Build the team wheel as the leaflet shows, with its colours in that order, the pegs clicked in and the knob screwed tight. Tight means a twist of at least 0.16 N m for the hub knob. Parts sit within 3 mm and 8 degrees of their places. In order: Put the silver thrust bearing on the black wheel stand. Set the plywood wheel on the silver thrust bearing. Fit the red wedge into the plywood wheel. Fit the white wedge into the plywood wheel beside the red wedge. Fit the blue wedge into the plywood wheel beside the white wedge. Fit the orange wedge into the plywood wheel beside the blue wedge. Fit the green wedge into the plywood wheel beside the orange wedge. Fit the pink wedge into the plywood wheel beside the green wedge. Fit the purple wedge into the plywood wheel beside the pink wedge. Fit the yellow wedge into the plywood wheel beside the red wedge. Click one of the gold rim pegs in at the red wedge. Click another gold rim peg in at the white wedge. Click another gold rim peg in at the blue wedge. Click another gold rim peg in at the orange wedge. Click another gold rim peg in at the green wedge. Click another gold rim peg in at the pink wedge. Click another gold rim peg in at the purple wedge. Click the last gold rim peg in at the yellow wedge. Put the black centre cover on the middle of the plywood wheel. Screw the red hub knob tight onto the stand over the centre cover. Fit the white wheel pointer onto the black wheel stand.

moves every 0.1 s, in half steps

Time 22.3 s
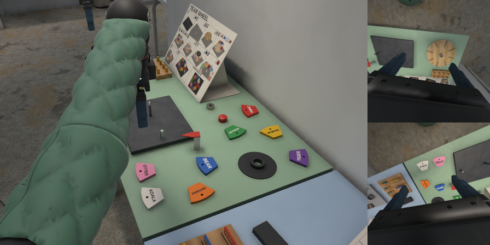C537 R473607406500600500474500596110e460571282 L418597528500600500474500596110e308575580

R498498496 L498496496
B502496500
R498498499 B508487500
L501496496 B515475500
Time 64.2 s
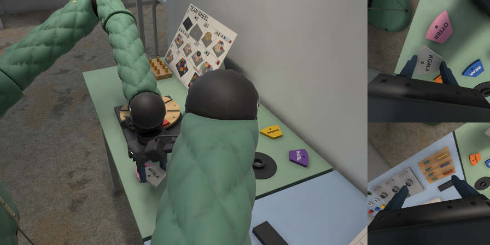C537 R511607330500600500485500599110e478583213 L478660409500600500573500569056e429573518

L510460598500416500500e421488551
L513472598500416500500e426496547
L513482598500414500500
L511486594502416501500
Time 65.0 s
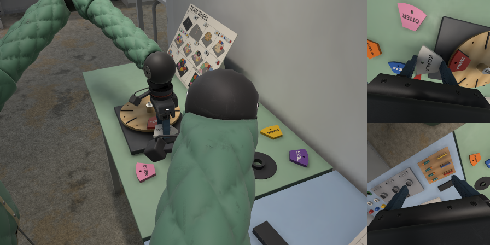C537 R511607330500600500485500599110e478583213 L484654449500600500460500592056e398573536

L511496601500418500500e452516524
L513496605500418500500e453518522
L512500602502424501500e461524521
L512504597503434500500e469546524
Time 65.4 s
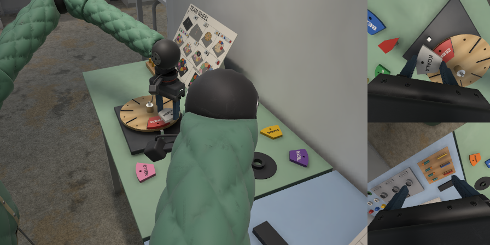C537 R511607330500600500485500599110e478583213 L487654470499600499417500555056e386577542

L509510580501452498500e480548520
L506514558501474498500
L503510530501490498500
L500506513
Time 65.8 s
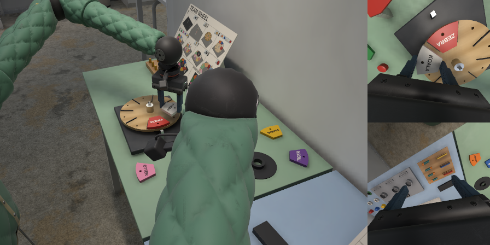C537 R511607331500600500485500599110e478583213 L488657481500600500408500540056e380584545

L499502502
hold
hold
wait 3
L499496494
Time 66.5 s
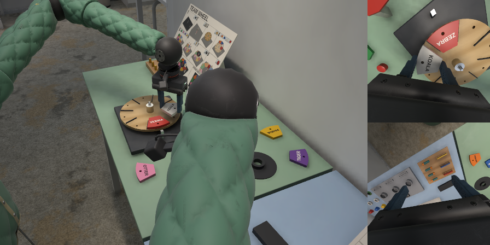C537 R511607330500600500485500599110e478583213 L488657481500600500408500540056e380584546

hold
hold
hold
L498508499
L498518499
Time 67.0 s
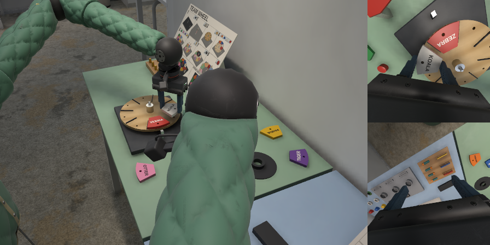C537 R511607330500600500485500599110e478583213 L488658480500600500408500540056e381584545

L498522499
L498520499
L498516499
L498512499
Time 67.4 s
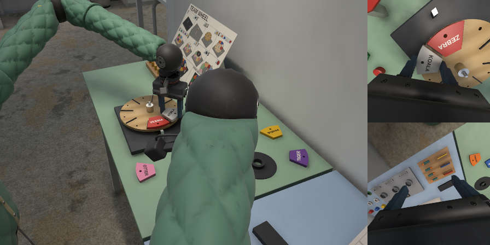C537 R511607330500600500485500599110e478583213 L488663480500600500408500540056e382586546

L494506501
L492502501
L492500501
L494498501
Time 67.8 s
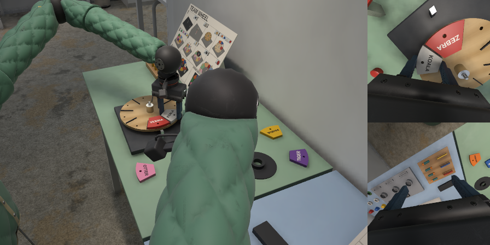C537 R511607330500600500485500599110e478583213 L487664481500600500408500540056e381587546

hold
hold
L498498499
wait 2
L498498499500500500513
hold
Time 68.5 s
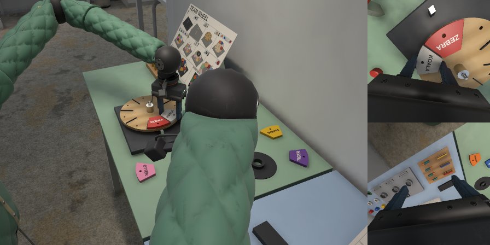C537 R511607330500600500485500599110e478583213 L487664481500600500408500540056e381587546

hold
hold
L498494499
L498484499
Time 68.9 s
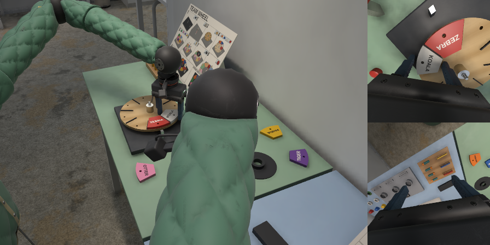C537 R511607330500600500485500599110e478583213 L487664481500600500408500540069e381587546

L500472497500504500500e510486493
L511452486500524500500e525476487
L529438472500548500500e546470480
L550446455500570500500e569470472
